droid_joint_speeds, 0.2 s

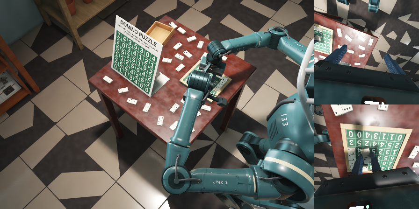R joints 66 37 -67 99 -108 100 -43, 469 -164 778, 1 0 -100, 99 17 1, 23. L joints 90 35 -65 110 -81 113 -103, 395 131 960, 0 0 -100, 0 100 0, 110. Torso joints 262. Base. Camera 201 595 1879, 31 -40 -86, -83 -56 -4

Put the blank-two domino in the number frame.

[-0.23, 0.35, 0.08, 0.40, -0.05, -0.02, 1.02, 0.88, 0.00, 0.00, 0.00, 0.00, 0.00, 0.00, 0.00, 0.00, 0.000, 0.000, 0.000, 0.00]
